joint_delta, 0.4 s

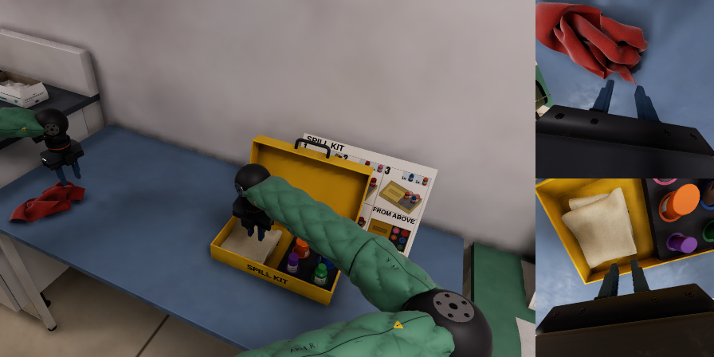R joints 93 52 -100 114 -100 78 -112, 738 -230 889, 15 -1 -99, -8 -100 0, 22. L joints 93 68 -104 108 -93 78 -59, 715 438 854, 0 0 -100, 98 -18 0, 38. Torso joints 614. Base. Camera 84 -507 1634, 74 29 -61, 40 -91 6

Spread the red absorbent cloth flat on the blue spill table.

L485491508492491495751500
